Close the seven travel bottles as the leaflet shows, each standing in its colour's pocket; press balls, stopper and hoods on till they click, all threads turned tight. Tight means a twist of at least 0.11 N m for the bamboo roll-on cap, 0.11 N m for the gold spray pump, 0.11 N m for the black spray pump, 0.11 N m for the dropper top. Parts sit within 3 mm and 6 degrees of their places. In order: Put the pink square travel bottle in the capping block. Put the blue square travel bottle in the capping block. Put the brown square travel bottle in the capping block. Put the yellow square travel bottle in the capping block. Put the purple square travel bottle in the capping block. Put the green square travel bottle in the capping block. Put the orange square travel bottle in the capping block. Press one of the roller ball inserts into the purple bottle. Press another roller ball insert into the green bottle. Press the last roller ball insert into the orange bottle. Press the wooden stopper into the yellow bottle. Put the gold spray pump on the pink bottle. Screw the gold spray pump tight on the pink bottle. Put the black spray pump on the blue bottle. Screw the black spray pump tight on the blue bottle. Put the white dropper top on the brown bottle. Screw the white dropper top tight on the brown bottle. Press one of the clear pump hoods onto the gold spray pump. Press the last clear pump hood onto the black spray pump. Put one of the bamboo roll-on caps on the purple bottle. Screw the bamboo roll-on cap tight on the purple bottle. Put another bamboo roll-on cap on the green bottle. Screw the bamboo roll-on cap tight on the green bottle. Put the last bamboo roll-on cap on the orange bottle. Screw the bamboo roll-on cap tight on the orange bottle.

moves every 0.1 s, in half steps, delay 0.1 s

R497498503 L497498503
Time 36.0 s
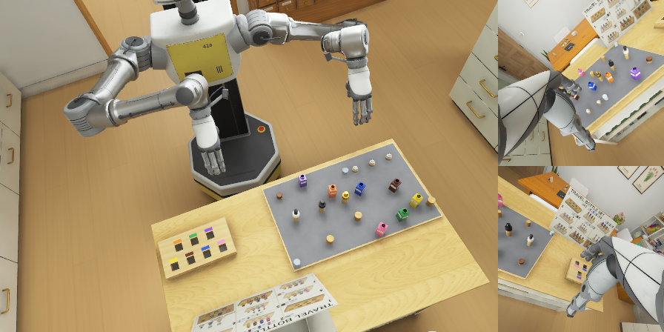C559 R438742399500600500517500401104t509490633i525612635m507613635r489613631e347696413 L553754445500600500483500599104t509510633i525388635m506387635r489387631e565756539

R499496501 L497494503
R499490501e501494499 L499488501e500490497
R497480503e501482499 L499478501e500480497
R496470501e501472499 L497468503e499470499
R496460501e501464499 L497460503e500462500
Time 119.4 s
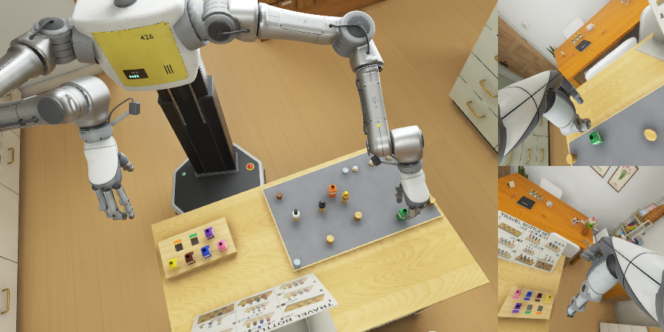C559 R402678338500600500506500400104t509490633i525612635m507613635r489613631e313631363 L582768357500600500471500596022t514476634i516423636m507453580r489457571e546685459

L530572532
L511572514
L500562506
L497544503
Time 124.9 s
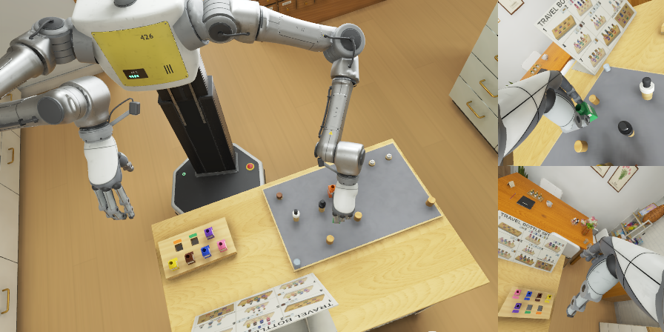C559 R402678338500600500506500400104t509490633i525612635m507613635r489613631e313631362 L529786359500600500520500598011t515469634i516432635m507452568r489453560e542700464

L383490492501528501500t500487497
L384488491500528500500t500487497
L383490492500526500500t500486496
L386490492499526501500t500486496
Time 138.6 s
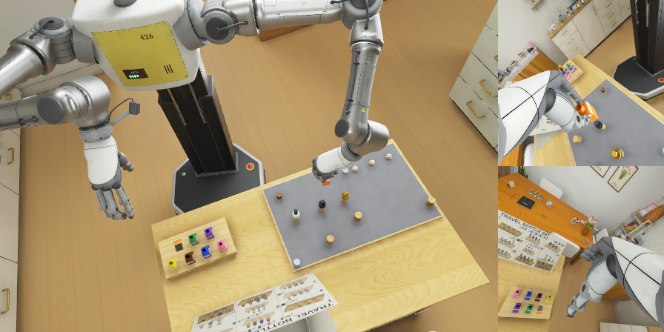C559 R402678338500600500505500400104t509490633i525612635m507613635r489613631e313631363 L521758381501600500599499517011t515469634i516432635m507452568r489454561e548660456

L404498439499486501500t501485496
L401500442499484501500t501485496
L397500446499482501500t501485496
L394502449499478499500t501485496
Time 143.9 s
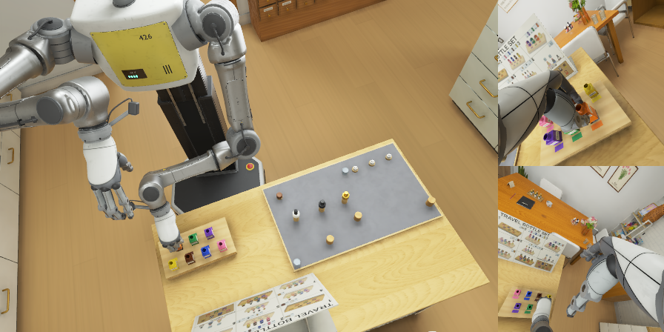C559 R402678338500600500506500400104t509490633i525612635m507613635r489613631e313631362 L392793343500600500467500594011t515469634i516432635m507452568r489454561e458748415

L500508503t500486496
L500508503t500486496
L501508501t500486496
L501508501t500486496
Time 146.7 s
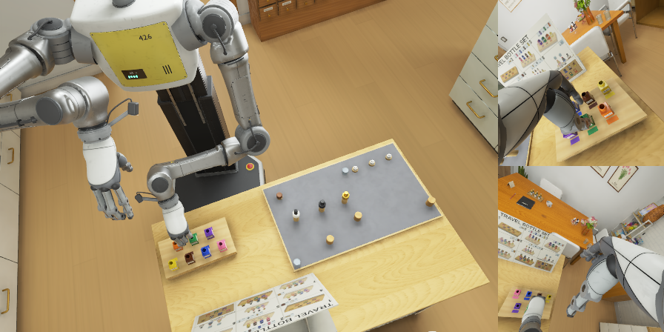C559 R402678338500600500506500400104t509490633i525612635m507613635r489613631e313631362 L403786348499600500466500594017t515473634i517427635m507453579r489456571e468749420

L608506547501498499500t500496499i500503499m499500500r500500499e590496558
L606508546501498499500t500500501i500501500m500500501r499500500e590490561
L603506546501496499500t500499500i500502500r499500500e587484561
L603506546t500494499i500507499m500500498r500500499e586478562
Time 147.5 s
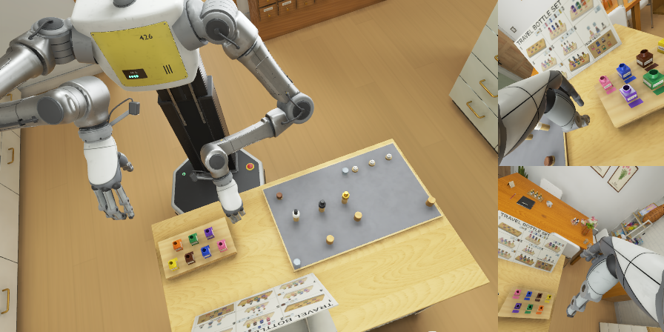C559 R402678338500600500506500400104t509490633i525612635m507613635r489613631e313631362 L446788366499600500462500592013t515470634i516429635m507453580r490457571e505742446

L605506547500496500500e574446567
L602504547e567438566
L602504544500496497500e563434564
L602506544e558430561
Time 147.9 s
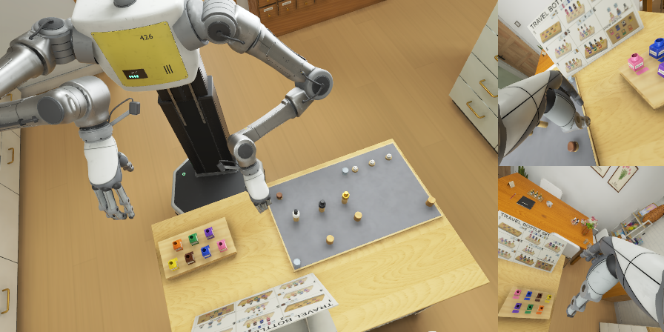C559 R402678338500600500506500400104t509490633i525612635m507613635r489613631e313631362 L468789375499600500460500592015t515472635i516428635m507453581r489456571e521731461

L603506546500496500500e553426560
L603506546e549422558
L603504546500496500500e544422552
L603504546e537422548
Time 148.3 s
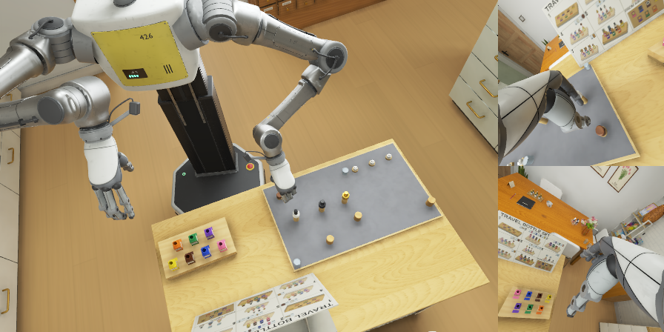C559 R402678338500600500506500400104t509490633i525612635m507613635r489613631e313631362 L490791384499600500458499591015t515472635i516428635m507453581r489456571e533715474

L603504546499496499500e530426546
L603504546e523430542
L603504546e519434537
L603504546500496500500e513440534
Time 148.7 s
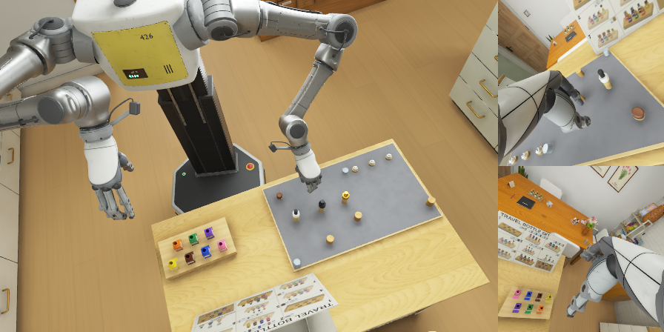C559 R402678338500600500506500400104t509490633i525612635m507613635r489613631e313631362 L511792393499600500456500590015t515472635i516428635m507453581r489456571e539700484

L603504546e508450531
L603504546499496499500e503460530
L603504546
L603504546499496499500
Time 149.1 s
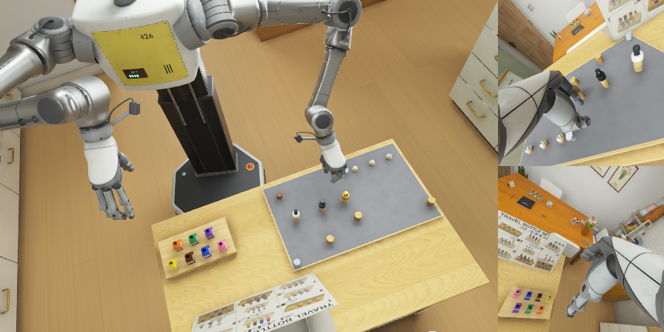C559 R402678338500600500506500400104t509490633i525612635m507613635r489613631e313631362 L533793402499600500455500589015t515472635i516428635m507453581r489456571e542688491

L602506547
L602506547501496499500
L603504546
L602502544499496499500
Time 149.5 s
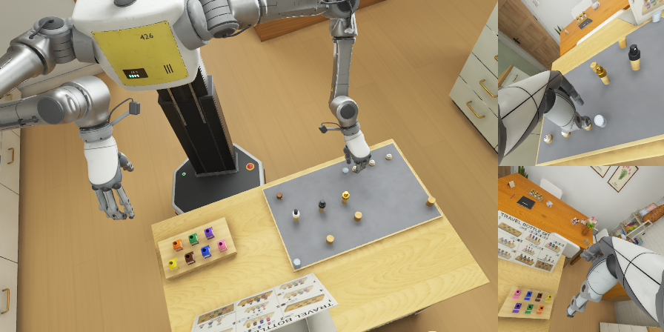C559 R402678338500600500506500400104t509490633i525612635m507613635r489613631e313631363 L555795411499600500453499588015t515472635i516428635m507453581r489456571e540685497

L603506546499496499500
L602510547
L594514541
L581520536499496499500
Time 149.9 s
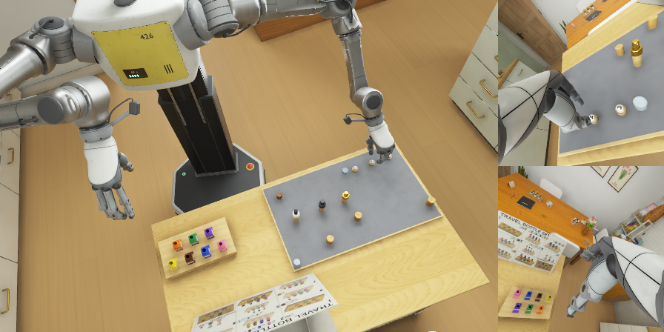C559 R402678338500600500506500400104t509490633i525612635m507613635r489613631e313631363 L577797420499600500451500587015t515472635i516428635m507453581r489456571e538688501

L560528529
L532536517
L513534507
L503526503
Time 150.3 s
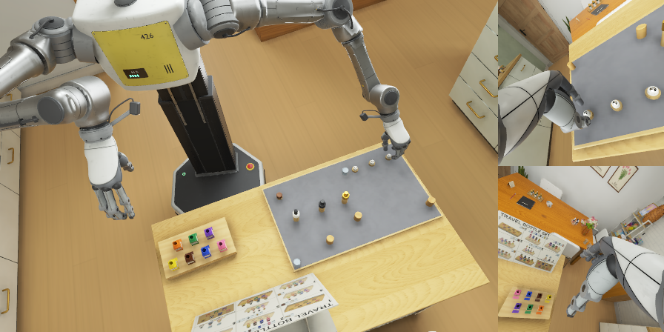C559 R402678338500600500506500400104t509490633i525612635m507613635r489613631e313631363 L590803426499600499450500587015t515472635i516428635m507453581r489456571e536696499

L499514501
L497502500501500499500
hold
L499496501
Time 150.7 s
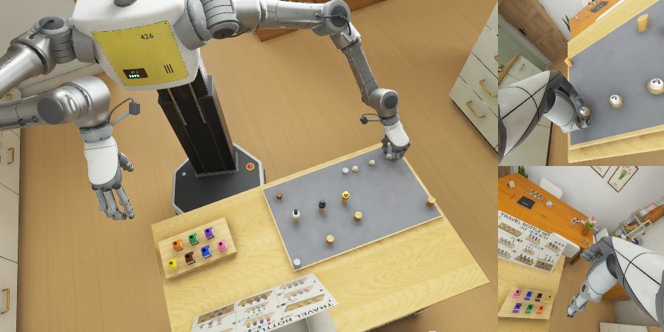C559 R402678338500600500506500400104t509490633i525612635m507613635r489613631e313631363 L591807426499600500450500587015t515472635i516428635m507453581r489456571e535700497

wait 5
L497496503
hold
hold
hold
Lt501494500i500503500
L497500503t501493500i500504500
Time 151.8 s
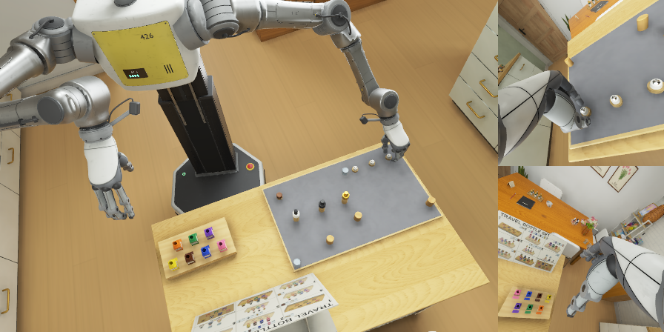C559 R402678338500600500506500400104t509490633i525612635m507613635r489613631e313631363 L591807426500600500450500586015t515471635i516428635m507453581r489456571e535700497

Lt501494500i500504500
Lt501495500i501504500
Lt501495500i501504500
Lt500497500i500504500
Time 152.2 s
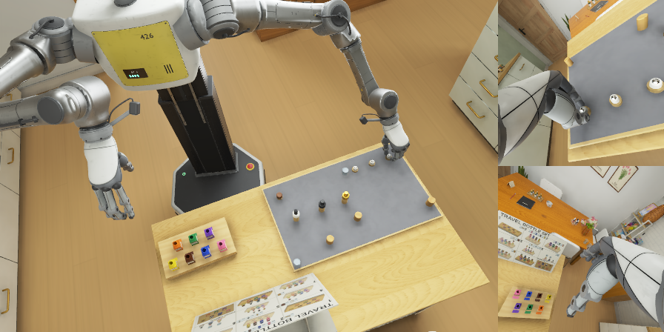C559 R402678338500600500506500400104t509490633i525612635m507613635r489613631e313631363 L591807426500600500450500586005t516464635i517433635m507453581r489456571e535700497

Lt500498499i499501500
Lt501492497i501507498m500500498r500500499
Lt501492497m500500497r500500497
L499496501t501491498i502509498m500500497
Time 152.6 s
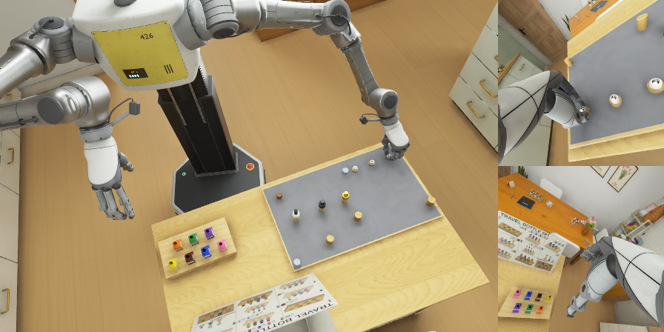C559 R402678338500600500506500400104t509490633i525612635m507613635r489613631e313631363 L591807426500600500450500586002t517462634i517434636m507453579r489456571e535700497

L499490501t500490497i501510497m500500496r500500497
L496482501t501489497r500500497
L493470501t501488496i502512496m500500497
L486458497500502500500t501486496i502513496m500500497r500499498
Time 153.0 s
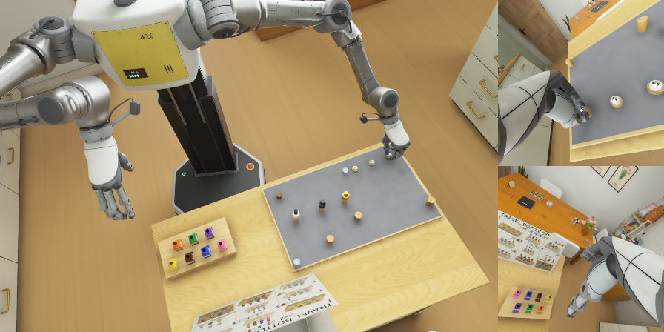C559 R402678338500600500506500400104t509490633i525612635m507613635r489613631e313631363 L590805426500600500450500586001t517462634i517435635m507453575r489456566e536699498

L465456486500508500500t501485495i502514495m500500497r500499498
L441460476500512500500t501484495i502515495m500500497r500499498
L417470468500516500500t501484494i503516494m500499498r500499498
L402478463499520501500t501482494i503517494m500499498r500499498
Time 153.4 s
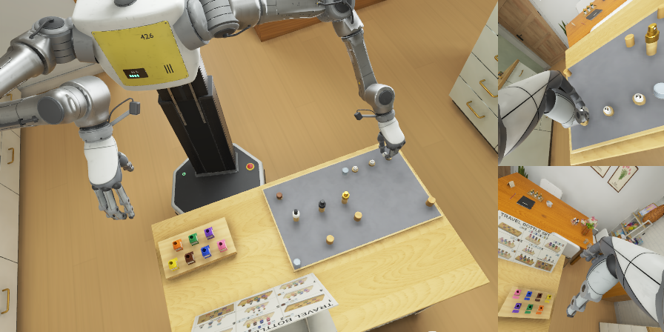C559 R402678338500600500506500400104t509490633i525612635m507613635r489613631e313631363 L582797422500600500455500589001t517461634i517435635m507453571r489455564e538690500

L395484459499522501500t501481493i503518493r500499498
L395486456499522501500t501481493i503519492m500500498r500499498
L395488456500522500500t501480493
L395490459501522501500t501480493m500500498e517484465
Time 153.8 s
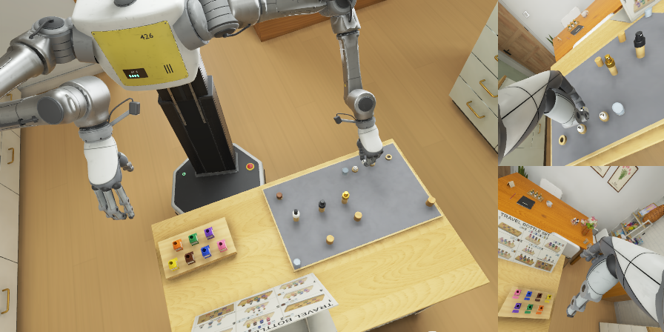C559 R402678338500600500505500400104t509490633i525612635m507613635r489613631e313631363 L561794413500600500469500595001t517461634i517436635m507452569r489454561e539686501

L394488457500524503500t501480493r500500499e518484458
L397488457499522501500t501480493e517488457
L397488457499522501500t501480493
L394488457500522503500t501480493
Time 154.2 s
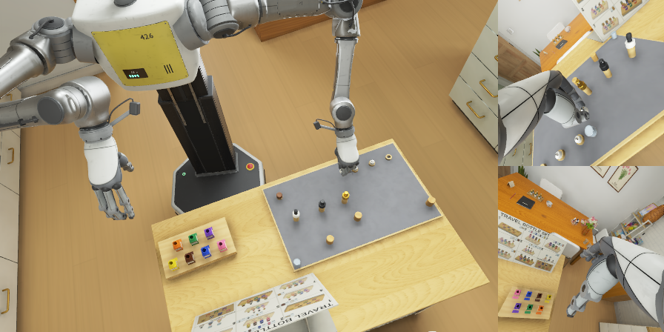C559 R402678338500600500505500400104t509490633i525612635m507613635r489613631e313631362 L540792404501600500484500599001t517461634i517436635m507452568r489454560e542682494

L394488457501522501500t501480493
L394488457500522500500t501480493
L397486457499522501500t501480493
L395488459500522503500t501480493
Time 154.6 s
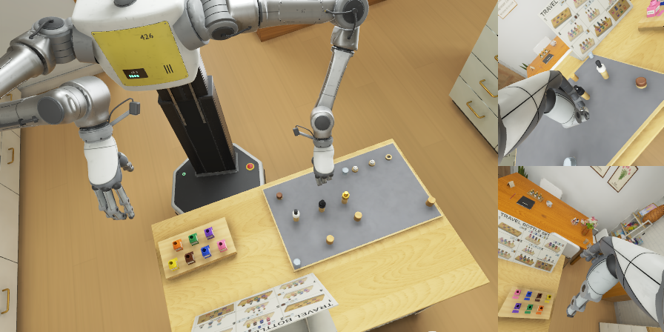C559 R402678338500600500505500400104t509490633i525612635m507613635r489613631e313631363 L518790395501600500500500600001t517461634i517436635m507452568r489454560e545683482

L394488457501522501500t501480493
L395488459500522500500t501480493e501524428
L395486459500522500500t501480493
L394486457501522501500t501480493
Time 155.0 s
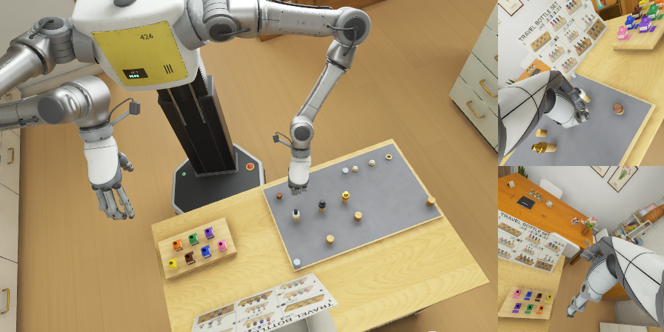C559 R402678338500600500505500400104t509490633i525612635m507613635r489613631e313631363 L497789386500600500515500599001t517461634i517436635m507452568r489454560e545687470

L394488457501522501500t501480493
L397488457499522501500t501480493
L395488459499522501500t501480492
L394486457500522500500t501480492e474540414
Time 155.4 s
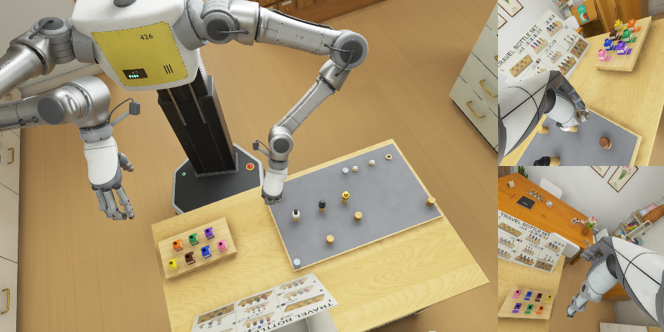C559 R402678338500600500505500400104t509490633i525612635m507613635r489613631e313631362 L475787377500600500530500595001t517461634i517436635m507452568r489454560e543696455

L394488457500522500500t501480493e469536409
L395488456500522500500t501480493
L395488459500522500500t501480493
L395486459500522500500t501480493
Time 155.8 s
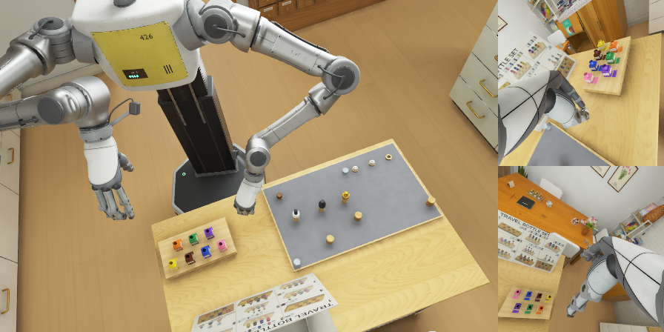C559 R402678338500600500505500400104t509490633i525612635m507613635r489613631e313631362 L454785368500600500545500589001t517461634i517436635m507452568r489454560e536704438

L395488459500522500500t501480493
L397490457500520500500t501480493e443522408
L405496463499518501500t500480493e443516416
L419502466499516501500t500480493e447514432
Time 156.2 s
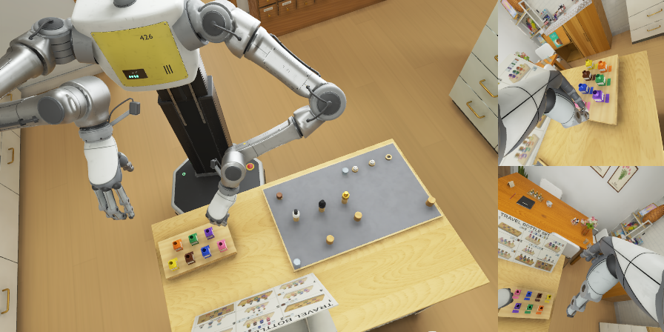C559 R402678338500600500505500400104t509490633i525612635m507613635r489613631e313631363 L433783359500600500558500582001t517461634i517436635m507452568r489454560e525710420

L436510475500514500500t500480493e453516450
L452516484500510500500t500480493e461518468
L473518492t500480493e476514484
L489514497499502501500t500480493e487510495
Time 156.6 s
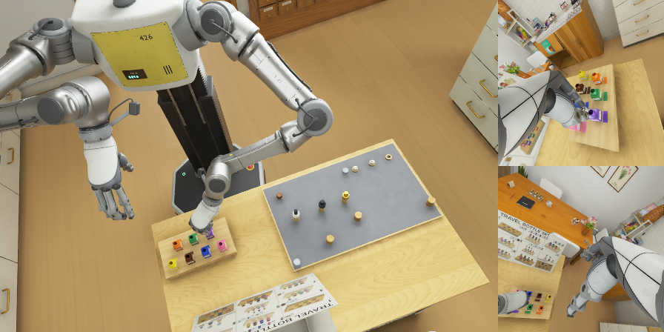C559 R402678338500600500506500400104t509490633i525612635m507613635r489613631e313631362 L420786354500600500565499576001t517461634i517436635m507452568r489454560e516714409

Lt500480493
Lt500480493
Lt500480492
Lt500480492
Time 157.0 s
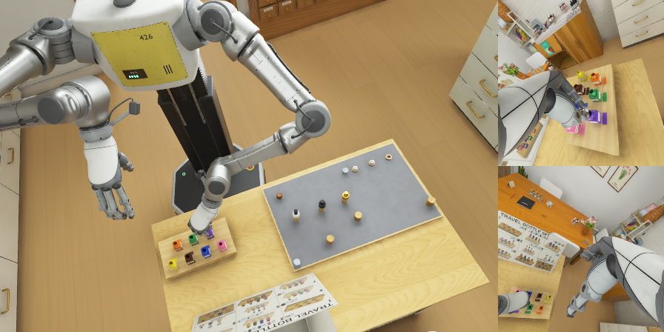C559 R402678338500600500506500400104t509490633i525612635m507613635r489613631e313631363 L420788354500600500565500576001t517461634i517436635m507452568r489454560e514715409

Lt500480493
Lt500480493
Lt500480493
Lt500480493
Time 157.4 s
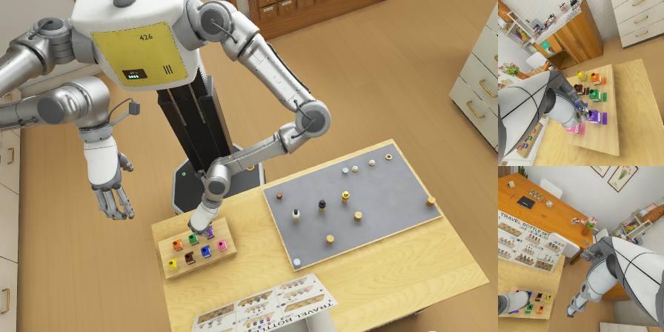C559 R402678338500600500506500400104t509490633i525612635m507613635r489613631e313631363 L420788354500600500565500576001t517461634i517436635m507452568r489454560e514715409

L497500503t500480493
Lt500480493
L500500503t500480493
Lt500480493
Lt500480493
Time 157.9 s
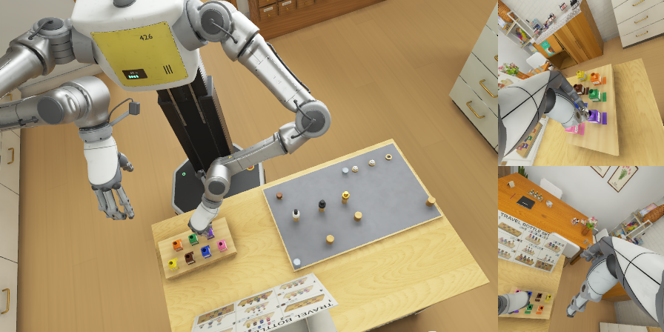C559 R402678338500600500506500400104t509490633i525612635m507613635r489613631e313631363 L420788354500600500565500576001t517461634i517436635m507452568r489454560e514715409

Lt500480493
Lt500480493
L498502504t500480493
L500506506t500480493
L501510504t500480493
L500510503t500480493
